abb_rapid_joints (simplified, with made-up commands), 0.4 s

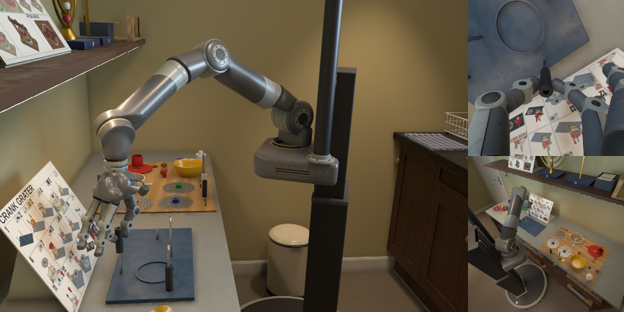R joints -44 54 24 70 -41 69 -23, 428 583 138, 0 3 -100, 29 96 3, 14, tips 0 -20 175, 30 94 176, 0 17 178, -30 95 176. Torso joints 791. Base. Camera -135 1534 672, 24 -93 -28, -96 -26 3
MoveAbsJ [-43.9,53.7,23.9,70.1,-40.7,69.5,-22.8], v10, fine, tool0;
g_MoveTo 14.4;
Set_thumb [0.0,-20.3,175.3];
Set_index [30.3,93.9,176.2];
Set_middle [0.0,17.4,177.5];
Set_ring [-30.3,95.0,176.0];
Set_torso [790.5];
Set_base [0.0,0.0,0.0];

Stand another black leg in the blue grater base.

MoveAbsJ [-44.2,58.0,23.1,70.8,-40.5,63.4,-20.0], v150, fine, tool0;
g_MoveTo 0.0;
Set_thumb [0.0,-11.1,172.2];
Set_index [30.3,94.0,176.2];
Set_middle [0.0,2.5,171.6];
Set_ring [-30.3,94.6,176.1];
Set_base [0.1,0.0,0.0];
